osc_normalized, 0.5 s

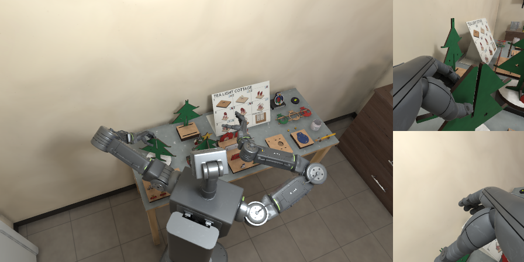R 430 33 1355, 35 92 -20, 94 -34 5, 81, tips 13 -10 103, 18 89 104, 3 90 105, -11 90 102, -24 88 86. L 368 431 1011, 12 -69 -71, -99 0 -16, 27, tips 13 -20 105, 18 -59 106, 4 -59 105, -10 -59 102, -23 -61 92. Base. Camera -457 -94 2436, 56 18 -80, 38 -93 5

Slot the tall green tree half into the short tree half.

[0.001, 0.002, 0.000, 0.000, 0.000, 0.000, -1.00, 0.000, 0.000, 0.000, 0.000, 0.000, 0.000, 0.000, 0.000, 0.000, 0.000, 0.000, 0.000, 0.000, 0.000, 0.000, -0.007, -0.054, 0.443, 0.027, 0.072, -0.033, 0.34, 0.000, 0.000, 0.000, 0.000, 0.000, 0.000, 0.000, 0.000, 0.000, 0.000, 0.000, 0.000, 0.000, 0.000, 0.000, 0.000, 0.000, 0.000]
